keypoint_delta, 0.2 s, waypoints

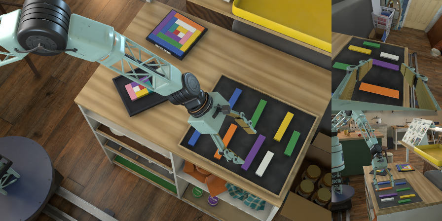R 167 1430 571, 61 74 -28, -42 0 -91, 111. Base. Camera 2293, -7 89 45, 100 8 0

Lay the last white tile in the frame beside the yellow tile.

R535508484506496484490496493 B500500500
